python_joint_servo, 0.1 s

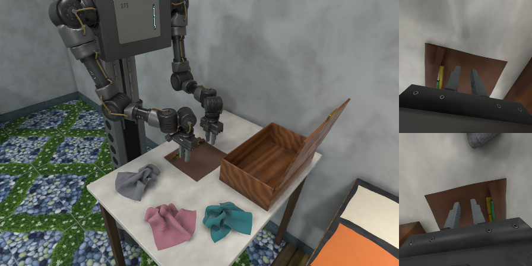R joints 16 -8 -25 76 -35 -95 -29, 443 -34 55, 0 -5 -100, -100 -1 0, 25. L joints 7 -4 -9 88 -24 -96 -56, 443 148 55, 0 0 -100, 100 1 0, 25. Torso joints 946. Base. Camera 1098 -664 822, -55 61 -57, 72 69 4
right.servo_j([0.271, -0.137, -0.444, 1.318, -0.609, -1.660, -0.509])
right.gripper.move(0.025)
left.servo_j([0.124, -0.066, -0.162, 1.544, -0.420, -1.684, -0.974])
left.gripper.move(0.025)
torso.move(0.946)
base.move(0.000, 0.000, 0.000)

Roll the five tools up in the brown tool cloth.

right.servo_j([0.316, -0.141, -0.439, 1.261, -0.603, -1.645, -0.519])
left.servo_j([0.170, -0.074, -0.138, 1.488, -0.421, -1.679, -0.993])
base.move(0.000, 0.000, 0.001)
